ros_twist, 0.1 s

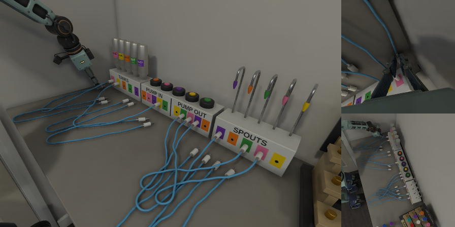R 570 358 898, 40 11 -91, 22 95 21, 12. Base. Camera 220 -419 1227, 65 56 -52, 68 -74 6

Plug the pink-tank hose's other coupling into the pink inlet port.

twist: {linear: {x: -0.010, y: 0.000, z: 0.099}, angular: {x: 0.00, y: 0.00, z: 0.00}}
gripper: {position: 0.000}
cmd_vel: {linear: {x: 0.000, y: 0.000}, angular: {z: 0.00}}
